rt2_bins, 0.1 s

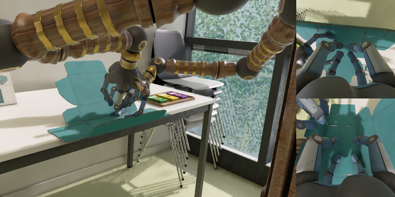R 662 -32 789, 0 79 -62, 71 -44 -55, 70, tips 0 -42 179, 42 0 179, -5 48 181, -46 8 179. L 585 46 848, 46 -17 -87, -60 67 -44, 25, tips 0 21 179, 24 0 179, 0 -23 179, -23 0 179. Base. Camera -200 715 1128, 66 -71 -24, -72 -69 6

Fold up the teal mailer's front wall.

0 128 125 136 128 128 128 137 128 124 128 131 128 128 127 131 127 124 129 127 135 127 128 123 139 126 236 128 128 128 127 128 128 128 128 128 129 128 128 128 128 128
